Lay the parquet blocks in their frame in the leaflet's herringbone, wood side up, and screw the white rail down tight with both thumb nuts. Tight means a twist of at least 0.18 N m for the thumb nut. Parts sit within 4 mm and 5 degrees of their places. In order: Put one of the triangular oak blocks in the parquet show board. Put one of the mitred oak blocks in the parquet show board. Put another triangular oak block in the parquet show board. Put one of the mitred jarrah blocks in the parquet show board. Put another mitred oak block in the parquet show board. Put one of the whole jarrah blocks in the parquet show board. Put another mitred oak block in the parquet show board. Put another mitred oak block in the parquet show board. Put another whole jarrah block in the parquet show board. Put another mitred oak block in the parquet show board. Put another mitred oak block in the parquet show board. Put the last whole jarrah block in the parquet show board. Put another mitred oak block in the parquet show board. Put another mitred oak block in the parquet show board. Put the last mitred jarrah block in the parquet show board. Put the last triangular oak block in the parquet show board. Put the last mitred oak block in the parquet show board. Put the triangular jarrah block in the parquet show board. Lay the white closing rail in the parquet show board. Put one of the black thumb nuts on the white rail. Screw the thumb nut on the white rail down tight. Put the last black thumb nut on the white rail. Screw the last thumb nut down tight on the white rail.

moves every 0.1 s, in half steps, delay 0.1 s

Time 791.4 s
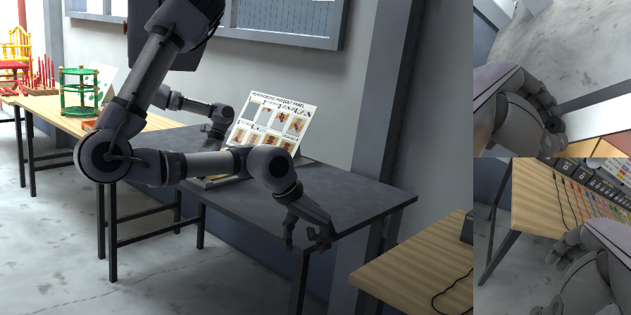C519 R547624462500600500598500521056t515511624i524582625m505582625r489540566l473538559e445572436 L481649630501600499556500583018t516470624i522437625m505437625r488457555l472460550e426572626

L498498500500504502500
Lt500491497i500503499m500504498
Lm500504499
L498498500500498502500t500494498i500502499m500503499
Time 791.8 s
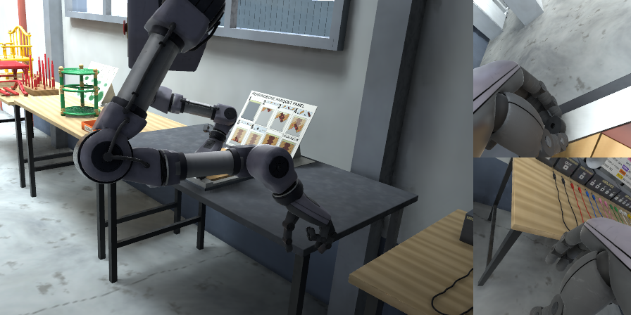C519 R547624462500600500598500521056t515511624i524582625m505582625r489540566l473538559e445571436 L481649630500600500558500582019t515471624i522437625m505437625r488457555l472460550e427573625

L500498500500490502500t500498500i500501500m500501500
L500500500500472500500t500500501i500499500m500500499
L498500498502436498500m500499500
L498500498502402500500t501500500i500499500
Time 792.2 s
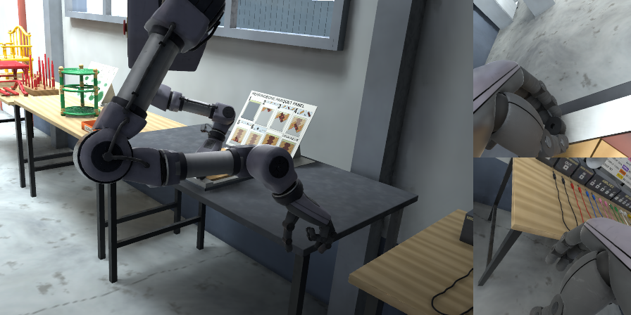C519 R547624462500600500598500521056t515511624i524582625m505582625r489540566l473538559e445571436 L481649630500600501536499593022t515472625i522436625m505436625r488457555l472460550e423568630

L498500498498388500500t501500499i500499500m500498500
L500498498498382498500t501502499i500497500m500497500
L502498500500384498500i500498500
L500500498500388498500
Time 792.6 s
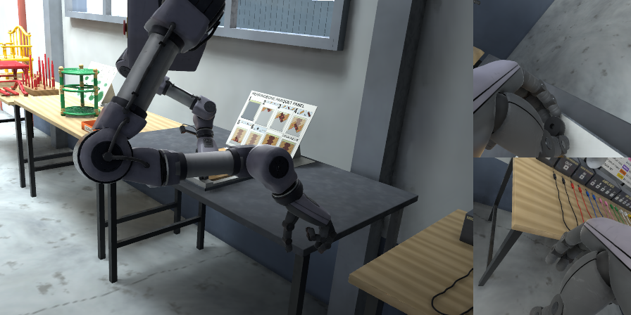C519 R547625462500600500598500521056t515511624i524582625m505582625r489540566l473538559e445571436 L480649630498600500455499589026t516474624i522433625m505433625r488457555l472460550e411549642

L500500498499396496500i500499500m500499500r500502504l500502504
L502500498501406496500t499501500m500499500r500503506l501503505
L502498498502414498500i500498500m500499500r500502507l501502506
L502498498502414498500r500501506l500500505
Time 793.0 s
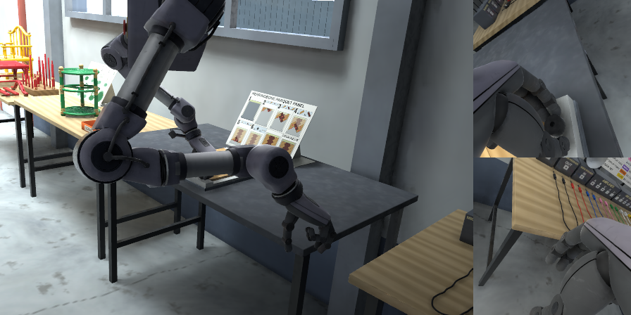C519 R547624462500600500598500521056t515511624i524582625m505582625r489540566l473538559e445571436 L480649630498600499407499537028t515475624i522432625m505432625r489459561l473463556e399547632

L502500498502418498500
L504500497502418498500r500500502l500500502
L502500498504416499500r500500501
L502500498504414499500r500500501
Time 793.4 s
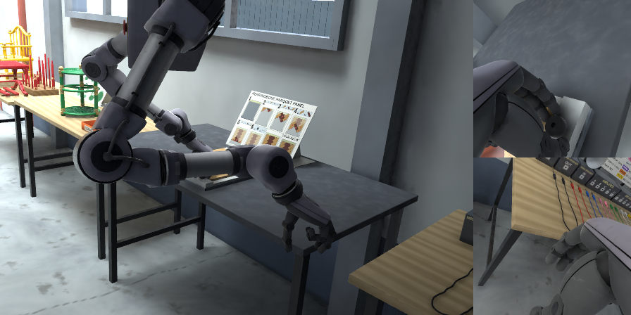C519 R547624462500600500598500521056t515511624i524582625m505582625r489540566l473538559e445571436 L480649629499600499403498477029t515475624i522431625m505432625r489460565l473462559e392555609

L504502499504404499500
L504500501502392500500
L504500499502386498500
L502500502504386499500
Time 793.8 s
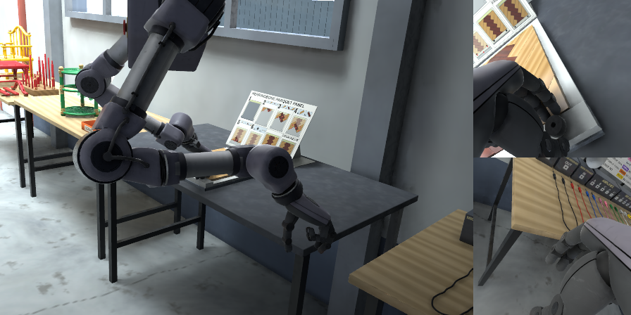C519 R547624462500600500598500521056t515511624i524582625m505582625r489540566l473538559e445571436 L481649629500600498445499417029t515475624i522431625m505432625r489460566l473462559e397566587

L502500502504382501500
L502498502502382502500
L502498502502382502500
L500500500500386502500t500499500m500501500
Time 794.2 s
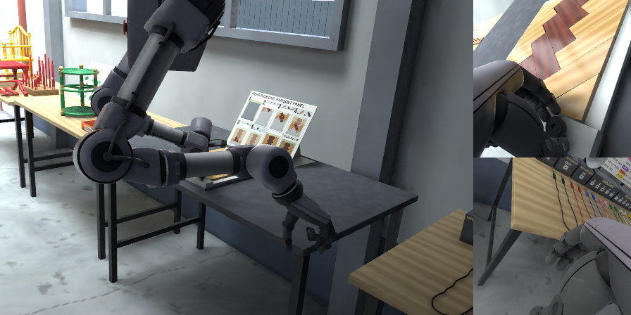C519 R547624462500600500598500521056t515511624i524582625m505582625r489540566l473538559e445572436 L481649630501600500528499404029t515475624i522431625m505432625r489460566l473462559e414578576

L500500500500386502500t500496500i500503500m500504500
L500500502501396504500m500504500
L502498502501440504500t500496500m500504500
L502498500499494504500t500501500i500503500m500504500
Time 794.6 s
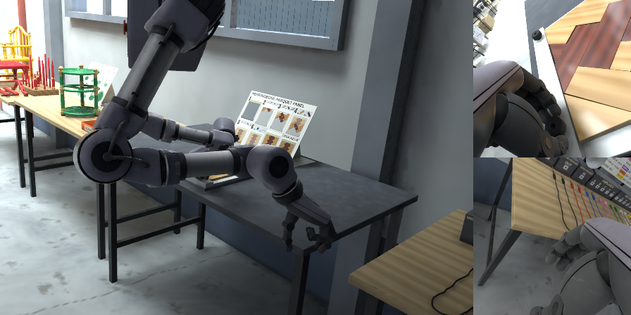C519 R547624462500600500598500521056t515511624i524582625m505582625r489540566l473538559e445571436 L481649630501600500582499443023t515472624i522434625m505435625r489460566l473462559e429585582

L498500498498552502500i500503501m500499500
L500500498500594500500m500499500
L500500498500612500500t500499500i500499500m500501500
L500500498500616500500t501494499i500501499m500505499r500500499
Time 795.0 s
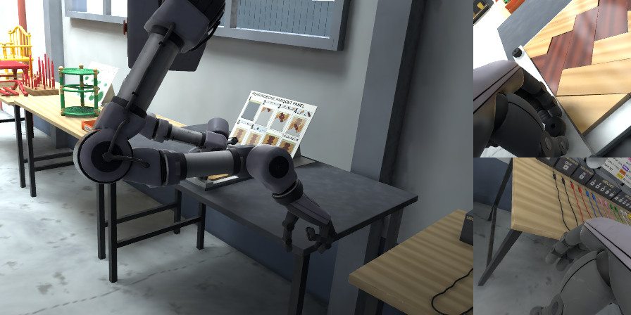C519 R547624462500600500598500521056t515511624i524582625m505582625r489540566l473538559e445571436 L481649630499600499539499408023t515474624i522435626m505435625r489460566l473462559e418580576

L500498500502618498500t501489498i500504499m500507498r500500497l500500498
L500498500502618498500t501486496i499506498m500507497
L500498498500616498500r500500497l500500497
L500498498498616498500i499507498m500507498r500500497
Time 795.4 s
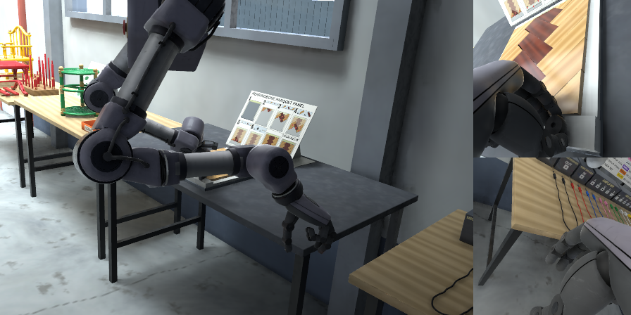C519 R547624462500600500598500521056t515511624i524582625m505582625r489540566l473538559e445571436 L481649629498600500455499411018t516470624i522436625m505438625r489460563l473462557e399568584

L500498498498612498500t500488497l500500498
L500498498498608498500r500500497l500500498
L500498498497596496500l500500498
L500498500498590498500m500508497r500499497l500499498
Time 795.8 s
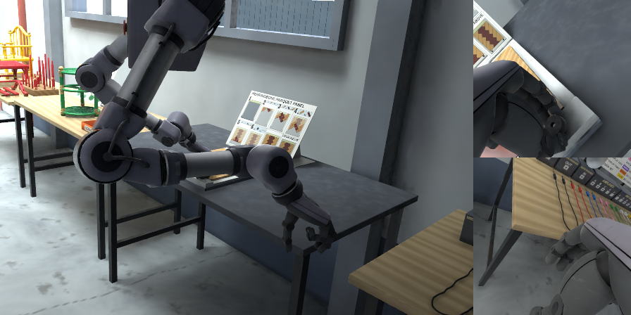C519 R547625462500600500598500521056t515511624i524582625m505582625r489540566l473538559e445571436 L481649629499600500405499468018t515470624i522436625m505438626r489460559l473462554e392557604

L500498498498586498500
L500498498498582500500
L498498498498582500500r500499499l500499498
L498500498498584500500
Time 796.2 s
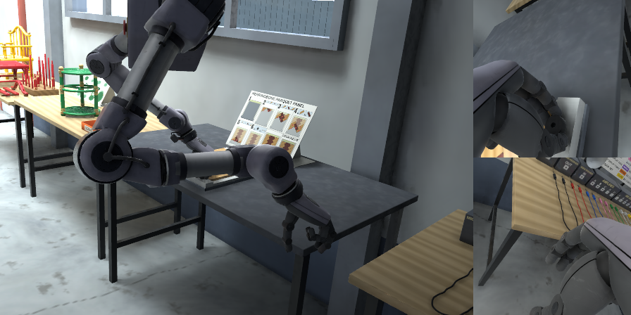C519 R547624462500600500598500521056t515511624i524582625m505582625r489540566l473538559e445571436 L481649629500600501404500529018t515470624i522436625m505438626r488458557l473461552e397548627

L498500498498590500500
L498500498498594502500
L498498500498602502500
L498498500498612502500
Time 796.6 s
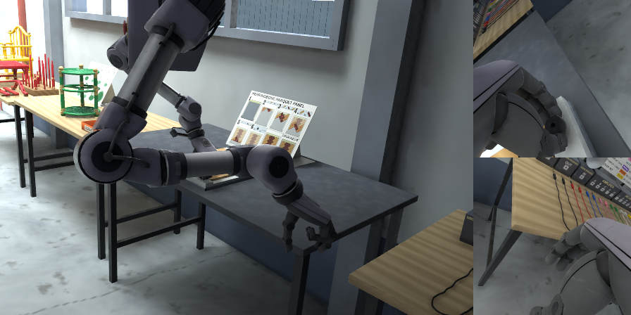C519 R547624462500600500598500521056t515511624i524582625m505582625r489540566l473538559e445572436 L481649630500600501445499584018t515470624i522437625m505438626r488458557l472461551e409547642

L498500500498616502500
L498500500498614502500
L498500500498616502500
L498500502501612504500
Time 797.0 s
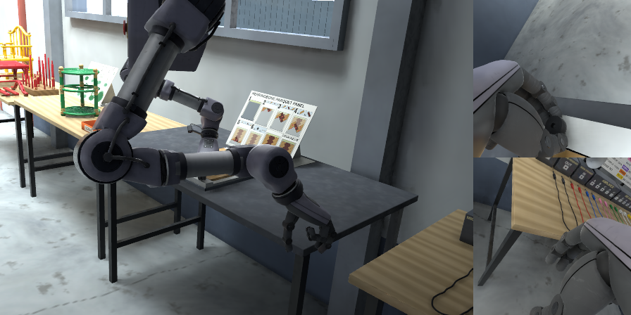C519 R547624462500600500598500521056t515511624i524582625m505582625r489540566l473538559e445572436 L481649630502600499526500596018t515471624i522437625m505438626r488458557l472461551e421564633

L500498502501578504500
L500498500503530504500
hold
Lt499489497i500505499m500505497r500499499l500499499
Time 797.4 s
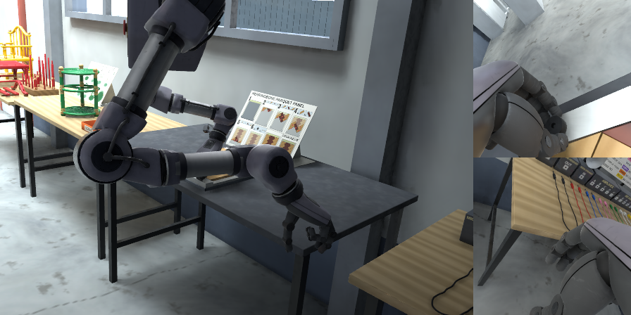C519 R547624462500600500598500521056t515511624i524582625m505582625r489540566l473538559e445572436 L481649630501600500558500582018t515471624i522437625m505439625r488458557l472461551e427573625

Lt500491498i500504499m500505498l500499500
L498498500500494502500t500496499i500502499m500502499
L498500500500484500500t501500500i500500499m500501500r500501501l500501501
L498500500500450500500t501500500i500499500m500499500l500501500
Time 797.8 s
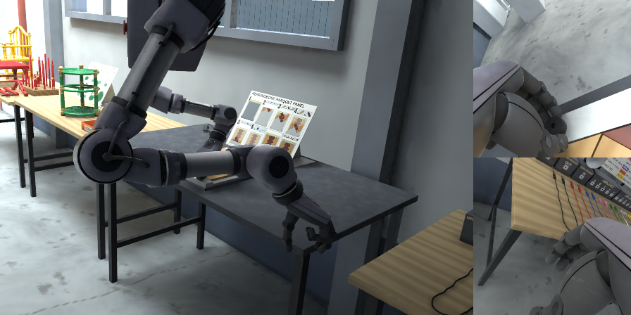C519 R547624462500600500598500521056t515511624i524582625m505582625r489540566l473538559e445571436 L481649630500600500553500585020t515472624i522436625m505438626r488457556l472460551e426572626

L498500500500412500500t501500500
L498500500500390500500t501500500i500499500m500499500
L498498500500386500500t500502500i500498500m500498500
L500498500500384498500t500503499i500497500m500497499
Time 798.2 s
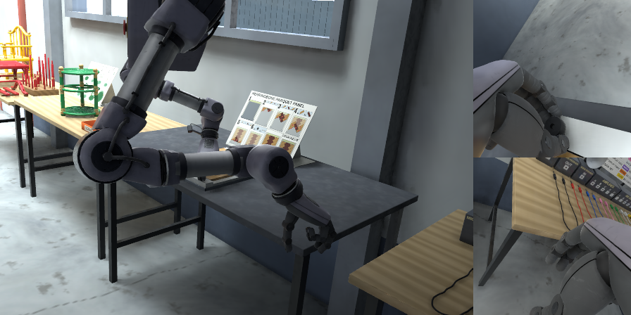C519 R547625462500600500598500521056t515511624i524582625m505582625r489540566l473538559e445571436 L480649629499600501484499599023t515473625i522435625m505436626r488458557l472461551e415556639

L500500500500382498500
L500500498500394498500t500501500m500498500r500500501l500500501
L502500498499402496500m500499500r500501502l500501502
L502500498501410496500i500499500m500498500r500501505l500501504
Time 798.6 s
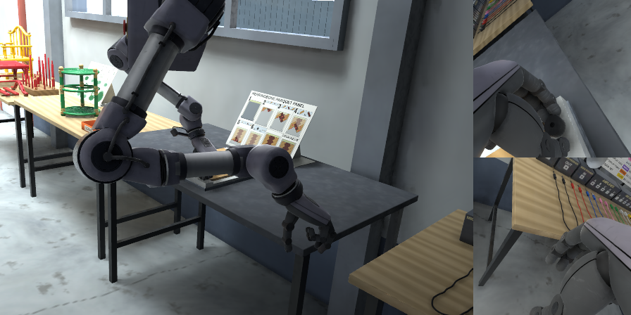C519 R547624462500600500598500521056t515511624i524582625m505582625r489540566l473538559e445571436 L481649630498600500418499557028t515476624i522432625m505433625r488458558l473461552e404545638

L502498498502416498500r500501506l500501505
L501498496502418498500r500501505l500501505
L502500498502418498500r500501504
L502500498502418498500l500500502
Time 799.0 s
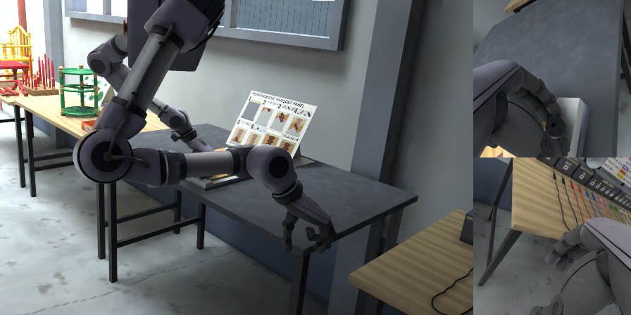C519 R547624462500600500598500521056t515511624i524582625m505582625r489540566l473538559e445571436 L481649629499600499400499500029t515476624i522432625m505431625r489460564l473463558e393552617

L502500498502416500500
L502502500504410499500l500500501
L502502500504396499500
L504500499502388500500
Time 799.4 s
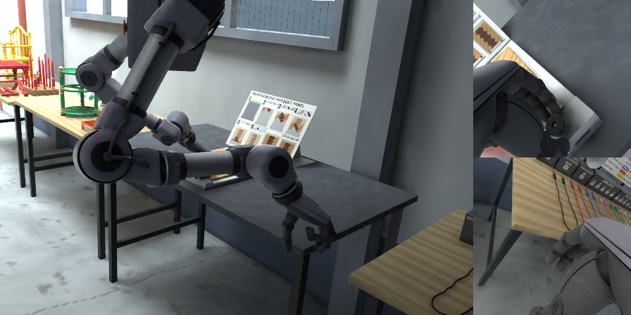C519 R547625462500600500598500521056t515511624i524582625m505582625r489540566l473538559e445572436 L481649629499600499422499437029t515476624i522432625m505431625r489460566l473462559e393561595

L504500501502386500500
L502498502504384499500
L500500500502384502500
L502500500502384502500t500497500i500502500m500503500
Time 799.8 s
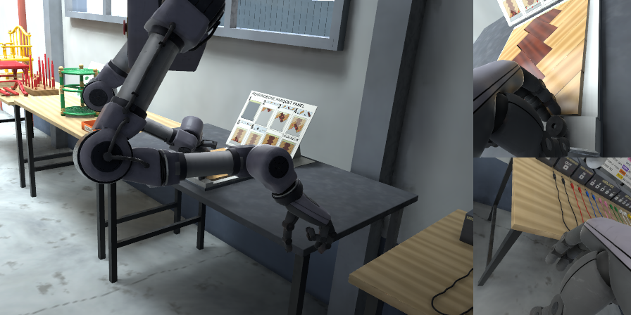C519 R547624462500600500598500521056t515511624i524582625m505582625r489540566l473538559e445572436 L481649629500600499496499400029t515476624i522432625m505431625r489460566l473463559e407574578

L502500502502382502500t500493500i499506500m500507500
L502498500500412502500t500490500i499509500m500509500
L502498500501456504500t500497500i500503500m500501500
L500500500501486504500t501490496i500502498m500504497r500500499l500500499
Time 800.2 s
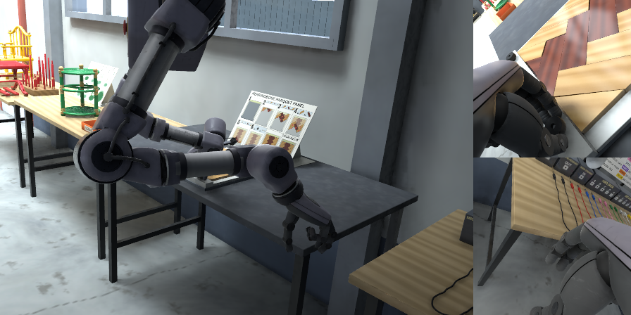C519 R547624462500600500598500521056t515511624i524582625m505582625r489540566l473538559e445571436 L481649630500600500555500416020t514472625i522437626m505436626r489460566l473463559e421582577

Lt504474490i499509496m500511494r500500497l500500498
Lt506462481i499517493m500518490l500500497
L498498502500524500500t505464482m500518491r500500497
L498498502500564500500t505464482i498519493m500519491r500500497l500500498
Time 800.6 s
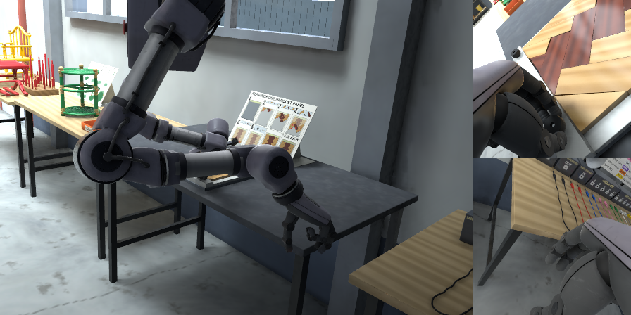C519 R547624462500600500598500521056t515511624i524582625m505582625r489540566l473538559e445571436 L481649629500600500550500413016t515468623i522437624m505437624r489460562l473462556e421581577

L498498502500592500500l500500498
L498498502500602500500t505464482r500500497l500500498
L498498502500592498500l500499498
L498498500500576498500t505463482r500499497l500499498
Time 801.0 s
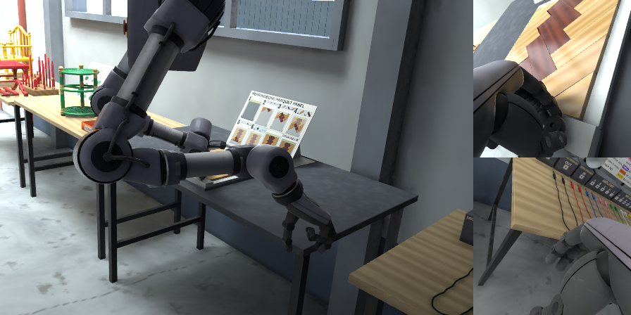C519 R547624462500600500598500521056t515511624i524582625m505582625r489540566l473538559e445571436 L481649629499600500484499401016t515469624i522437624m505437624r489460559l473462554e405573578

L500498500500560498500
L500498502500556498500l500499498
L500498502500556498500r500499499
L500498502500554500500
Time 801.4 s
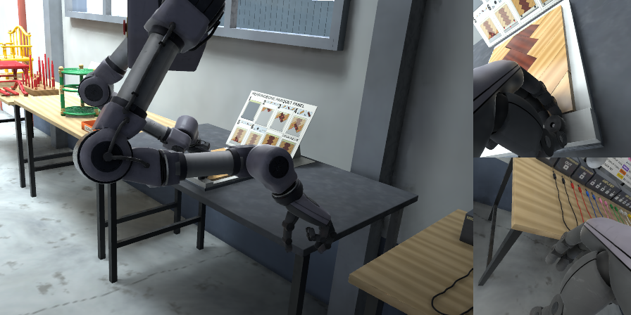C519 R547624462500600500598500521056t515511624i524582625m505582625r489540566l473538559e445571436 L481649629499600500445500417016t515468624i522437624m505437624r488459557l472461552e397566586

L500498502500554500500
L500498502500554498500r500498499l500499499
L500498502500554498500
L500498500500554500500
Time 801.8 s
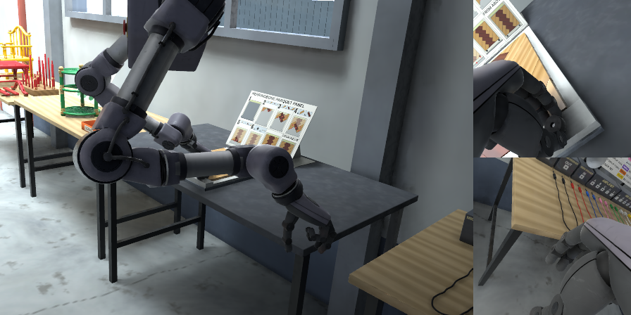C519 R547624462500600500598500521056t515511624i524582625m505582625r489540566l473538559e445571436 L481649629500600500417500444016t515468624i522437625m505437624r488457555l472460551e393560597

L500498502500556500500
L500498502500554498500
L500498500498554498500
L502498500498554500500
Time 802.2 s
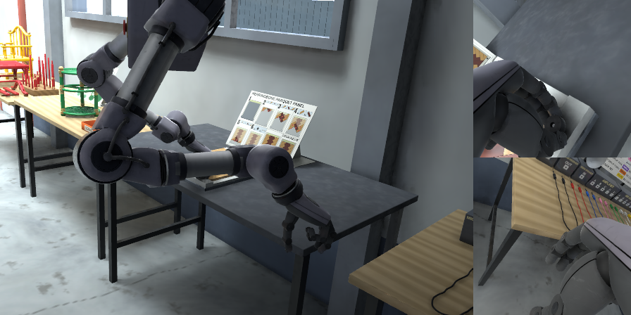C519 R547624462500600500598500521056t515511624i524582625m505582625r489540566l473538559e445571436 L481649629500600500402500481016t515468624i522437625m505437624r488457555l472460550e392555609

L502498500500554500500
L502498500500554500500
L502498500500554500500
L500498500498556500500
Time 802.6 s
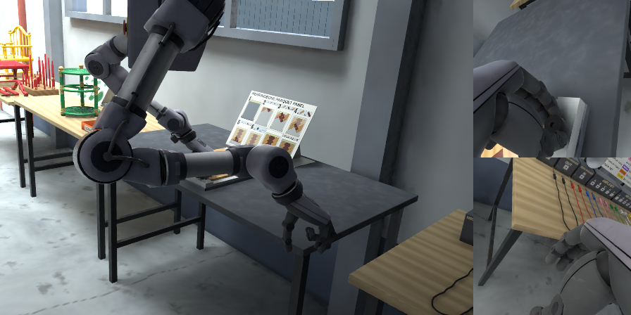C519 R547625462500600500598500521056t515511624i524582625m505582625r489540566l473538559e445571436 L480649629500600501402500520016t515468624i522437625m505437624r488457555l472460550e395550623

L502498500498548500500
L502498498498532500500
L500498498498522500500
L500498498500518500500
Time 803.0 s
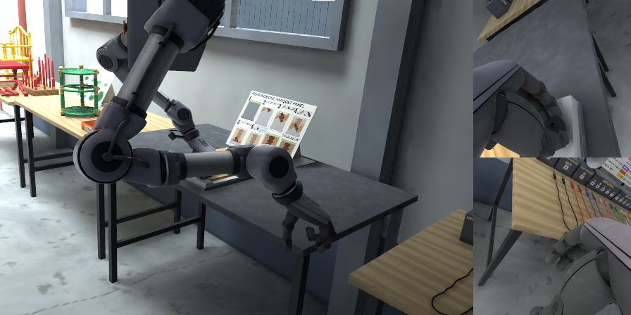C519 R547624462500600500598500521056t515511624i524582625m505582625r489540566l473538559e445572436 L481649630500600500411500545016t517469624i522437625m505438624r488457555l472460550e401546634

L500500498500518500500
L500500498498518500500
L500498498498518500500
L500498498500520500500t500463481m500517492
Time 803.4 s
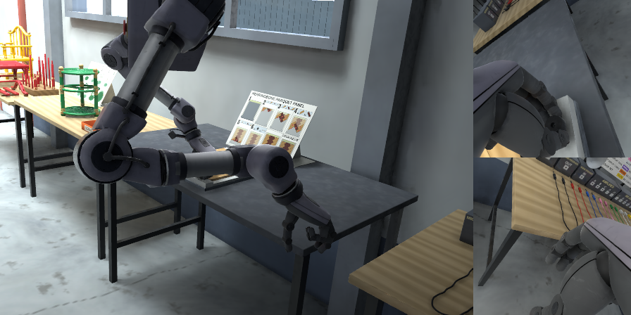C519 R547624462500600500598500521056t515511624i524582625m505582625r489540566l473538559e445571436 L481649630500600500417500556016t518469624i522437625m505438624r488457555l472460550e403545638

L500500498500520500500
L500500498500500500500
hold
L500500498
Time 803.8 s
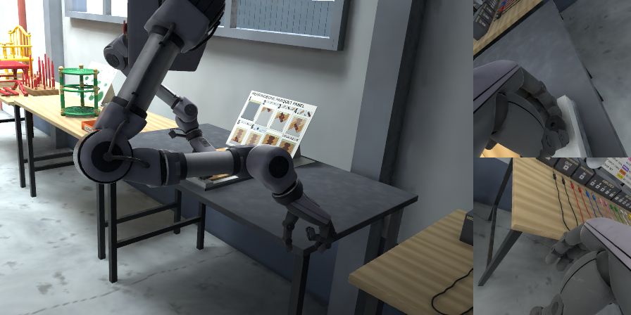C519 R547624462500600500598500521056t515511624i524582625m505582625r489540566l473538559e445571436 L480649630500600500419500559016t517468624i522437625m505437625r488457555l472460550e404545638

L500500500500500500500
hold
Lt500464482
L502500498500510500500
L504498497500520500500
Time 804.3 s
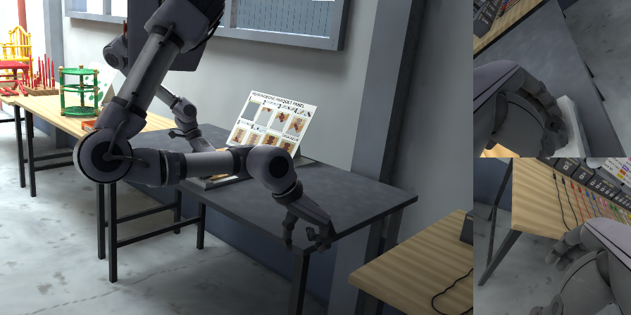C519 R547625462500600500598500521056t515511624i524582625m505582625r489540566l473538559e445571436 L480649630500600500420500560016t517468624i522437625m505437625r488457555l472460550e404545639

L504498497500524500500
L504498497500524500500
L502498498500516500500
hold
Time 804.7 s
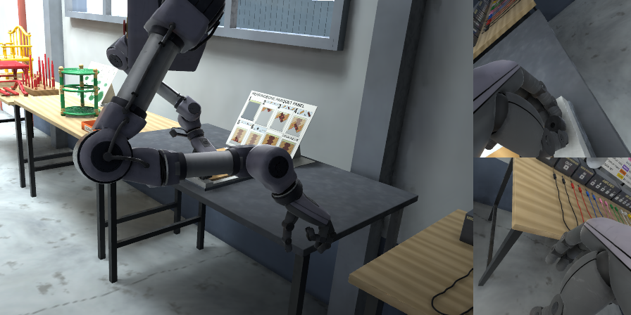C519 R547625462500600500598500521056t515511624i524582625m505582625r489540566l473538559e445571436 L480649630500600500429500571016t517468624i522437625m505437625r488457555l472460550e407545641

hold
L502500498500492500500t499475490i499513496m500512495
L500500498500482500500t499494498i500503499m500503499
L500498500500478500500t500501500i500499500m500499500
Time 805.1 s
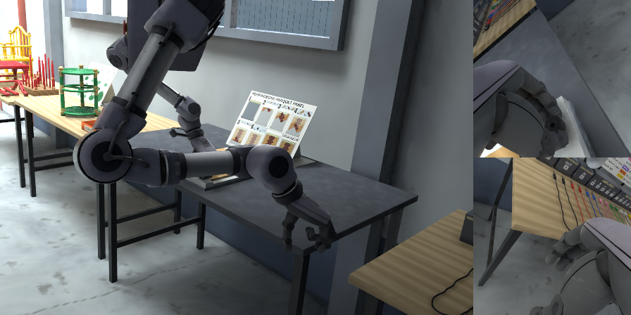C519 R547624462500600500598500521056t515511624i524582625m505582625r489540566l473538559e445571436 L481649630500600500425500566018t517469624i522437625m505437625r488457555l472460550e406545640

L500494500500482500500
L500486500500490500500i500499500
L500474500t500500499i500499500m500500499
L500464502t500502499i500496500m500497499
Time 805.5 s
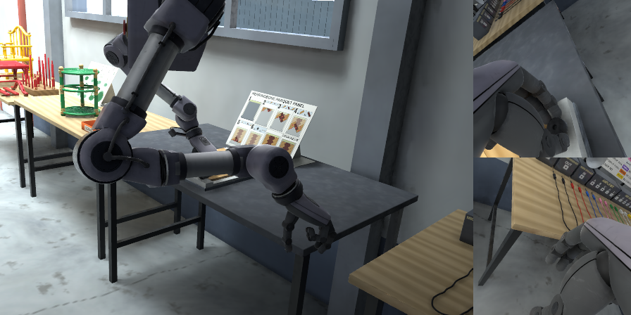C519 R547624462500600500598500521056t515511624i524582625m505582625r489540566l473538559e445571436 L481646629500600500419500559021t517471624i522435625m505436625r488457555l472460550e404541642

L502458502t499507500i501494500m500494500r500502504l500501503
L524464501500496500500t499506501m500495501r500501505l500501504
L553472501500492500500t499503501i500498500r500501505l500501504
L577468500500486500500r500501505l500501505
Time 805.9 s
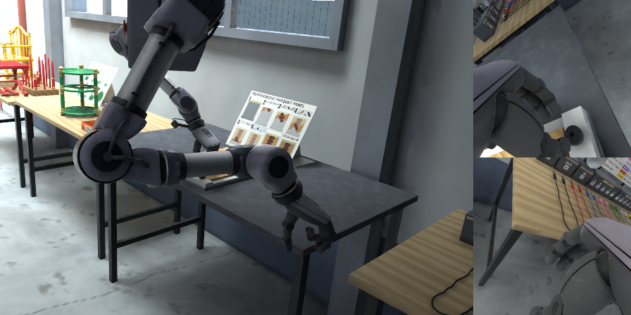C519 R547625462500600500598500521056t515511624i524582625m505582625r489540566l473538559e445571436 L486638630500600500418500557032t516477624i523429625m505430625r488458560l473461554e407535647

L587456499500482500500r500501505l500501504
L569448491500478500500r500501504l500501504
L544446482500474498500
L512458480500478498500r500501501
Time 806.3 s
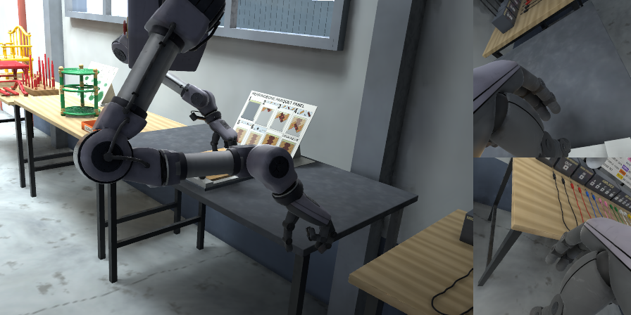C519 R547624462500600500598500521056t515511624i524582625m505582625r489540566l473538559e445571436 L500628628500600500410500544032t516477624i523430625m505430625r489459565l473462559e409540646

L492474483500484500500
L489488489
hold
hold
